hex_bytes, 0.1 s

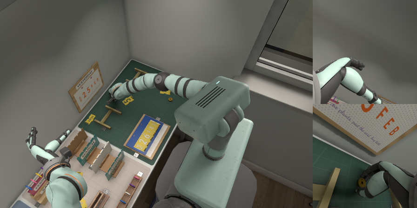R -258 1182 827, 0 100 -1, -53 1 85, 24, tips 13 20 104, 20 57 106, 5 57 106. L -304 609 310, 1 28 96, 100 1 -2, 81, tips 13 10 103, 18 -89 104, 3 -89 105. Base. Camera 1196, 0 83 55, 100 0 0

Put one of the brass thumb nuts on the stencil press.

800800800800800800CF080380F8008007EA8008007EA800800800800800800800000800800800800800800800800800800800800
